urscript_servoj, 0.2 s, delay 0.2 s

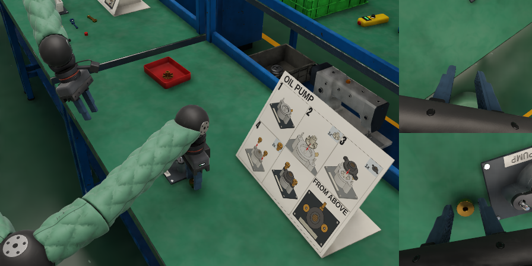R joints 88 58 -79 88 -92 99 -155, 844 -475 28, 0 0 -100, -8 100 0, 40. L joints 130 12 -110 112 107 -56 -124, 618 -197 136, 26 -21 -94, -62 -78 0, 32. Torso joints 468. Camera 535 -1366 966, 27 73 -63, 94 -35 -1
servoj([1.5335, 1.0141, -1.3709, 1.5358, -1.6059, 1.7293, -2.7089]) # right
rq_move(163) # right
servoj([2.2691, 0.2062, -1.9272, 1.9553, 1.8604, -0.9753, -2.1644]) # left
rq_move(182) # left
set_torso([0.468])

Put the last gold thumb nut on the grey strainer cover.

servoj([1.5353, 1.0138, -1.3697, 1.5351, -1.6042, 1.7324, -2.7091]) # right
rq_move(255) # right
